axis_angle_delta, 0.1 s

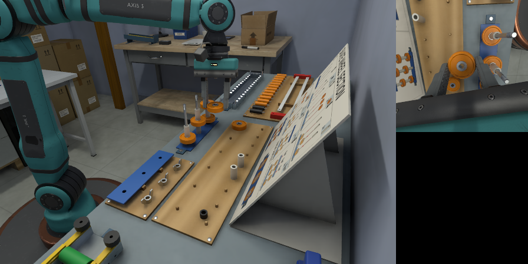R 615 192 118, 4 -20 -98, -99 -17 0, 47. Camera 869 -404 397, -41 77 -49, 90 43 -6

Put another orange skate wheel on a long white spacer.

position: -4.4 -2.6 4.0; rotation: -0.04 -0.02 1.00 11.0; gripper: 3.7
